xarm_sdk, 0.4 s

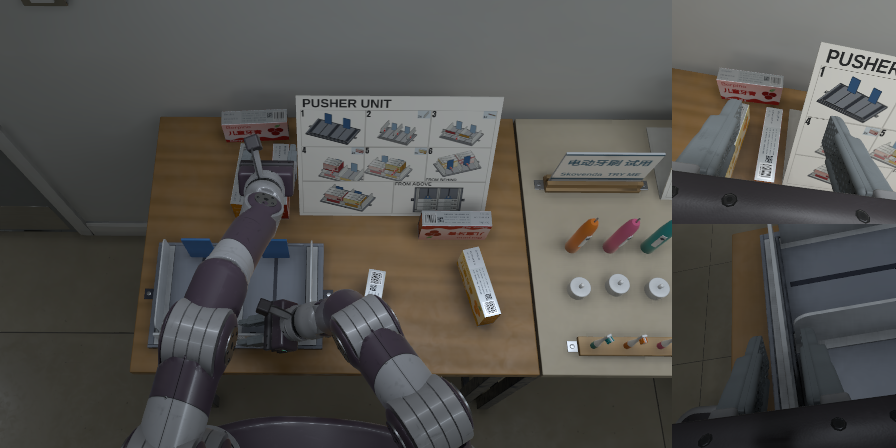R 331 178 886, -4 78 -62, 100 6 2, 30. L 624 137 1118, 82 5 -57, 6 -100 0, 70. Base. Camera 21 -25 2254, 38 3 -92, 7 -100 0
right.set_servo_cartesian([331.1, 177.6, 886.1, 178.5, -51.4, 94.9])
right.set_gripper_position(267)
left.set_servo_cartesian([623.7, 137.4, 1117.7, -179.5, -55.5, 3.2])
left.set_gripper_position(636)
base.move(0.0, 0.0, 0.0)

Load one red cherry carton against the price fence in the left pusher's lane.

right.set_servo_cartesian([356.8, 148.5, 959.2, 178.9, -51.3, 87.8])
left.set_servo_cartesian([623.9, 137.1, 1117.7, -179.3, -55.5, 3.0])
base.move(0.1, 0.0, 0.0)
